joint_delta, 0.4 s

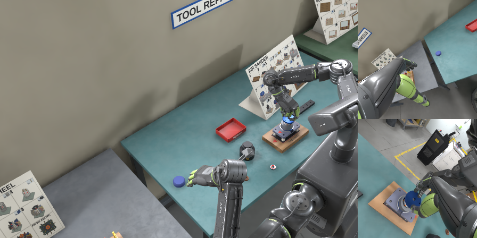R joints 102 53 -113 88 -63 109 32, 390 -344 1005, -1 0 -100, -100 -2 1, 31, tips 14 24 124, 24 76 126, 6 64 122, -10 43 56, -22 42 51. L joints 96 88 -39 130 103 -106 44, 290 341 1248, 0 0 -100, -100 0 0, 96, tips 15 12 123, 21 -106 124, 4 -106 125, -13 -107 122, -28 -104 102. Torso joints 471. Base. Camera -199 862 2266, 55 -47 -69, -72 -69 -10

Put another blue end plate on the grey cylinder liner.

R487487498472505501499485t503519495i498482496m500500500r500500500l501500500 L500500500500501500500500t500500500 B500500500
